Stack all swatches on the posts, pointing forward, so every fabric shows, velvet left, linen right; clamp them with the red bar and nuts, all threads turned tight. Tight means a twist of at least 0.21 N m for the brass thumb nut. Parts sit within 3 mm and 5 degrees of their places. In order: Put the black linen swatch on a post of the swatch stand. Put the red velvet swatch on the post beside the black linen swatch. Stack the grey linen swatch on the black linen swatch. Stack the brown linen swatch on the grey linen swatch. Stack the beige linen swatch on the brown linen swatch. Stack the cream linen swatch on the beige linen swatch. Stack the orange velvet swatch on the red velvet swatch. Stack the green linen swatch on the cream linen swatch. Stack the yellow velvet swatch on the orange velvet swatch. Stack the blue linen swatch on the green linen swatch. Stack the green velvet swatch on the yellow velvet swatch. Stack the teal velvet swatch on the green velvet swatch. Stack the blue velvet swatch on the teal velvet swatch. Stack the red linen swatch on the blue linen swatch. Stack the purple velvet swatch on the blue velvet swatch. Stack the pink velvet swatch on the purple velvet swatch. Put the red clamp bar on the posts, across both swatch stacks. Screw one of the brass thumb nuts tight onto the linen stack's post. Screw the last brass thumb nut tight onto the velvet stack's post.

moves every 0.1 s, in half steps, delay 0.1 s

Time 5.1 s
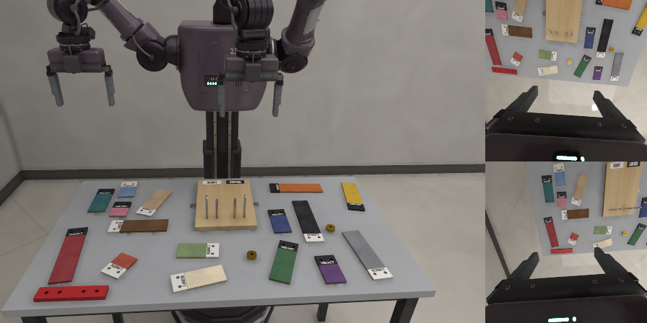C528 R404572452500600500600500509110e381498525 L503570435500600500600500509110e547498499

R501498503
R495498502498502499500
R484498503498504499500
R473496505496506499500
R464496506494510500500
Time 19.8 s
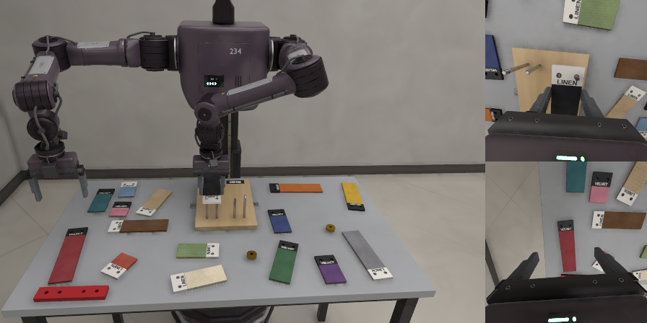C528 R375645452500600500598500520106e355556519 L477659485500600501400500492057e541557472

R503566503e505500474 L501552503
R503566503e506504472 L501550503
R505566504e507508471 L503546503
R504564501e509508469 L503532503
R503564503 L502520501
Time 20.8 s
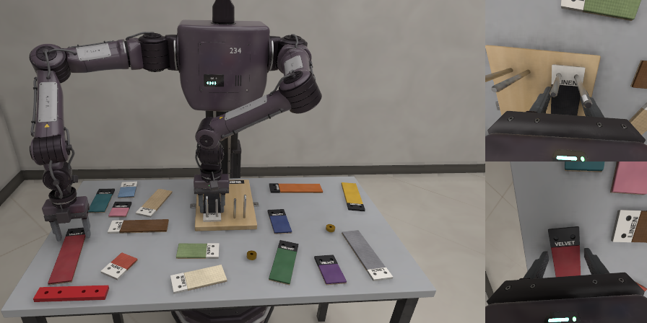C528 R376679452500600500598500520070e360561506 L477675485500600500400500492057e538566473

R501500503
hold
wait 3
R503494503
hold
hold
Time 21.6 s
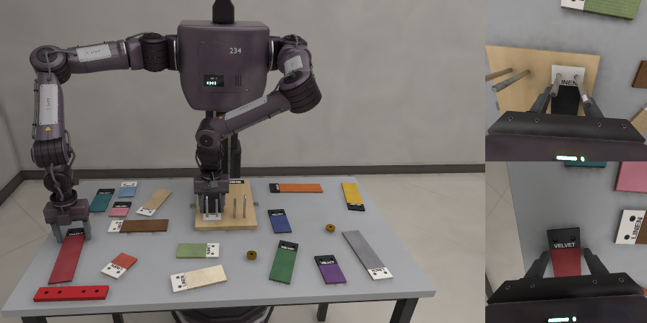C528 R376679452500600500598500520070e360561507 L477675485500600500400500492057e538566473

hold
R501498503500500500460 L501500503500500500513
R501498503500500500460
R501498503500500500460
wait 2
R504498501499500502460
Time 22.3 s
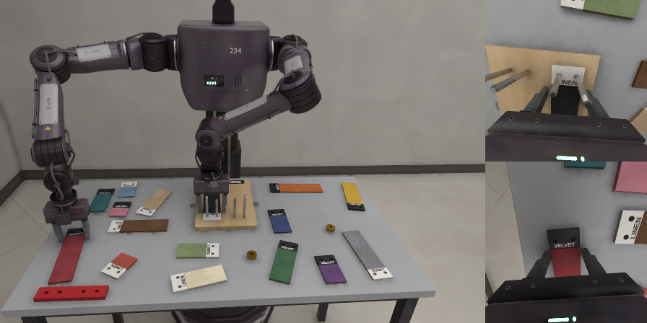C528 R376680452500600500598499520057e360561507 L477675486500600501400500492070e538566473

R504498501499500502490
R503498503500500500490
R501494503500500500490 L502494501
R501484503 L502484501
R504460501500498500500 L502460501
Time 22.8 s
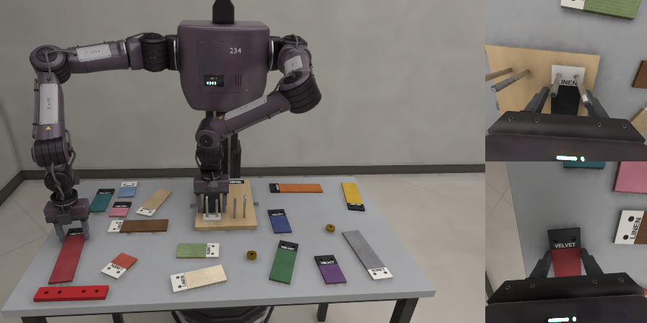C528 R376679452500600500598500520057e360560507 L477674485500600501400500492070e539565472

R507428503500496500500 L503430503
R522402508500486500500 L509410499
R544388514500472500500e492490516 L519408494e530438499
R569396520500454500500 L540428485
R593416525500436500500 L564458471
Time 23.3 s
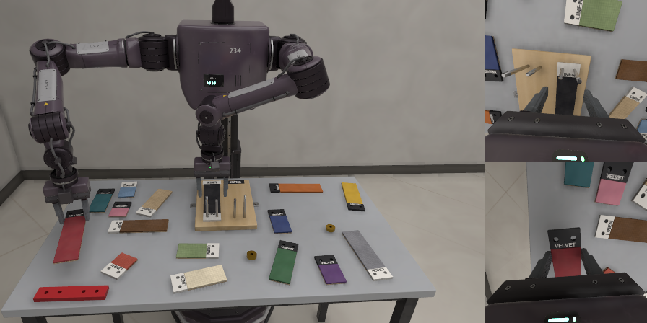C528 R383656454500600500594500535057e356556517 L480654484500600500400500492070e547551472

R613446530500422500500 L586482458502498501500
R627474533502414501500 L605494448502496501500
R632492535502410501500 L614498442500496500500
R631498537500410500500 L618500442
R631500539501410498500e548486407 L617500444500498500500e584482544
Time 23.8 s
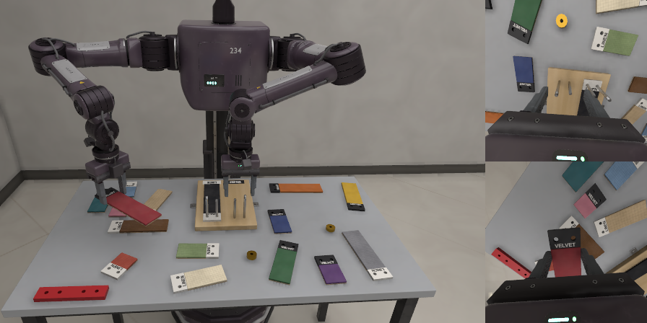C528 R415646462499600500542500591057e361555503 L506650471500600501401500490070e574547480

R629498538501410498500e562482399 L617498444498496499500
R628496535500412500500e578488395 L618498442498496499500
R632498535500410500500e601480391 L621498441
R632500535500410500500e622476397 L621500441501498498500
R630498536501412498500e631486415 L620500443500496500500
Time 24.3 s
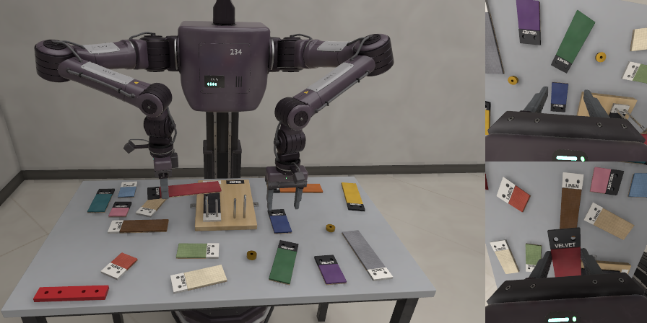C528 R450646472499600500458500591057e387550475 L538650454500600501401500487070e591543493

R627500537501412498500e633496431 L617498444498496499500e530514528
R630498536501410498500e640498446 L616496441498496499500e526522523
R625498537501412498500e638498462 L617500444e511514511
R618498534501418498500e629496480 L616498441499498497500e501512498
R598500529501430498500 L611498444499496497500e493522489
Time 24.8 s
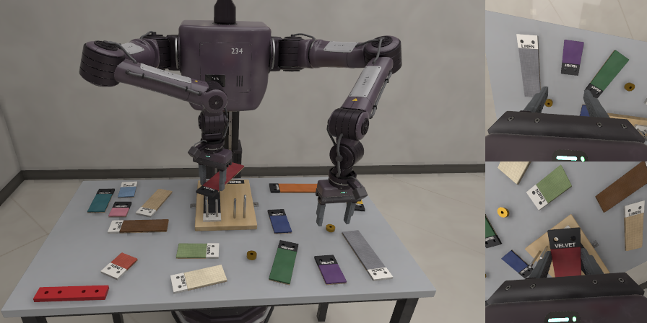C528 R485647482499600500404499529057e424549462 L572650438500600501401500484070e598547499

R571500522501448498500 L603500449
R546504515499466497500 L585510455
R522508508499482497500 L565528465498498499500e475538469
R507512505500492500500 L540546479e477548470
R499514502 L521558491
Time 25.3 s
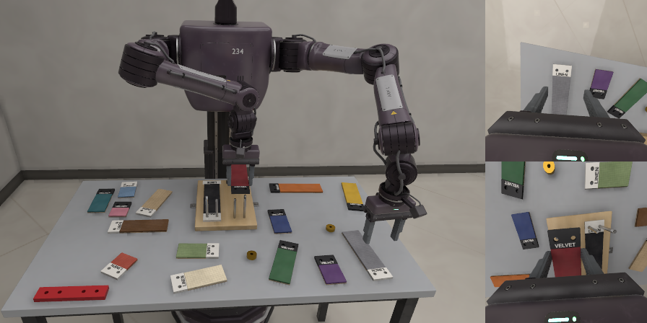C528 R500648486500600500400500492057e438549462 L596655426500600501402500482070e593555493

R497512503 L507550498
R497506503 L501530503
L497512503
hold
hold
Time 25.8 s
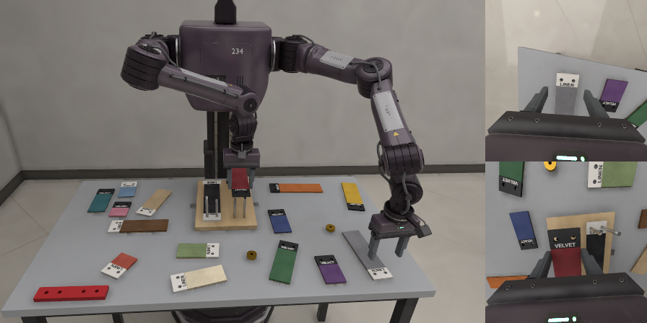C528 R500651486499600500400499492057e438550462 L598665425500600500402500482070e591560491

hold
L499498504
hold
R497500501 L496498505
R495500502 L494498504
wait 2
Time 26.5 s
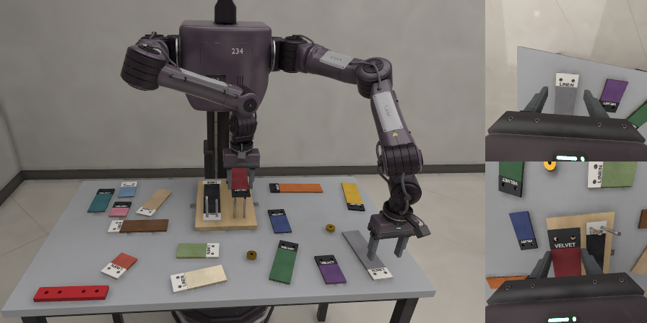C528 R500651486499600500400499492057e438550462 L598665425500600500402500482070e591559492

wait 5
L497496503
hold
hold
R497500503501500498500
R496500505
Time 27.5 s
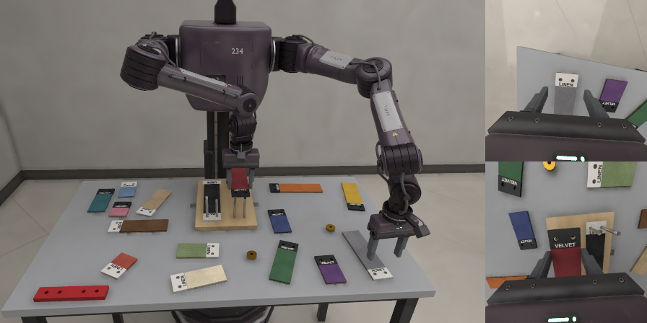C528 R500651486500600500400500492057e438551462 L598665425500600500402500482070e591559492

R495500507
R498500506
R499502504
R499506504
R497508501
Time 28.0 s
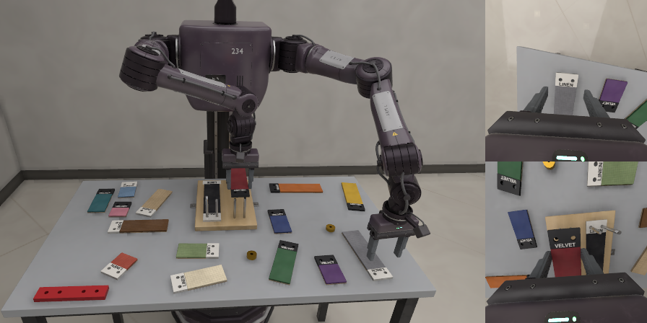C528 R500652487500600500400500492057e438551462 L598665425500600500402500482070e591559492

R497508501
R497508503
R497506503
hold
hold
